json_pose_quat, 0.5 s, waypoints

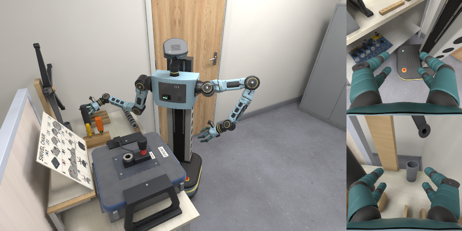R 174 -749 816, 77 -56 -30, -59 -81 -1, 82, tips 18 -49 131, 19 49 131, -19 49 131, -19 -49 131. L 145 230 749, -5 -80 -60, -100 7 0, 59, tips 19 38 131, 19 -37 131, -19 -37 131, -19 37 131. Base. Camera 1299 366 1635, -81 -25 -52, -28 96 -2
{"right": {"position": [0.174, -0.749, 0.816], "rotation": [0.181, 0.764, -0.253, 0.565], "gripper": 0.082, "thumb": [0.018, -0.049, 0.131], "index": [0.019, 0.049, 0.131], "middle": [-0.019, 0.049, 0.131], "ring": [-0.019, -0.049, 0.131]}, "left": {"position": [0.145, 0.230, 0.749], "rotation": [0.325, 0.610, -0.654, 0.306], "gripper": 0.059, "thumb": [0.019, 0.038, 0.131], "index": [0.019, -0.037, 0.131], "middle": [-0.019, -0.037, 0.131], "ring": [-0.019, 0.037, 0.131]}, "base": [0.000, 0.000, 0.000]}

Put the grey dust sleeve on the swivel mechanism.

{"right": {"position": [0.247, -0.837, 0.734], "rotation": [0.271, 0.714, -0.362, 0.535]}, "left": {"position": [0.146, 0.230, 0.748], "rotation": [0.326, 0.610, -0.654, 0.305], "gripper": 0.060, "index": [0.019, -0.038, 0.131], "middle": [-0.019, -0.038, 0.131], "ring": [-0.019, 0.038, 0.131]}}
